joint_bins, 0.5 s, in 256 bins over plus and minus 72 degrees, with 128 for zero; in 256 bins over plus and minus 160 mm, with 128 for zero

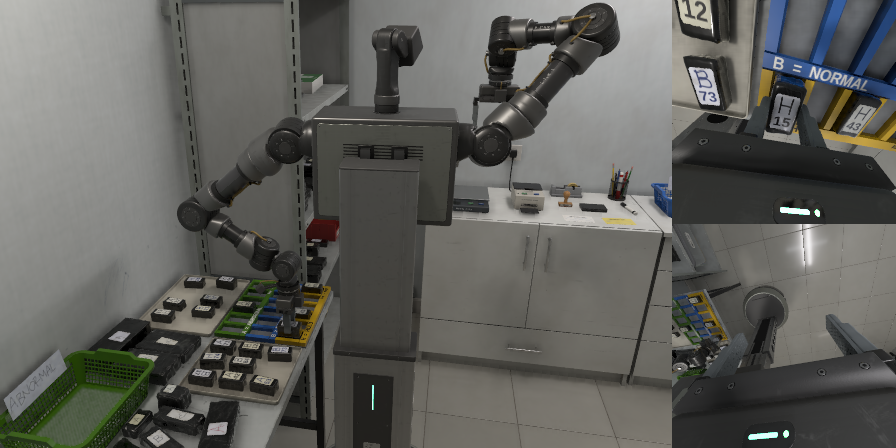R joints -17 136 55 132 -73 50 170, 339 -306 1389, 0 0 -100, 0 -100 0, 110. L joints 9 56 -100 124 -2 -68 5, 73 286 803, 0 0 -100, 100 -4 0, 37. Torso joints 906. Base. Camera -1336 -99 1729, 91 15 -37, 16 -99 -1

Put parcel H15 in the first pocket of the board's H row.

128 128 128 128 128 128 128 255 128 126 128 123 129 131 127 121 128 128 128 128
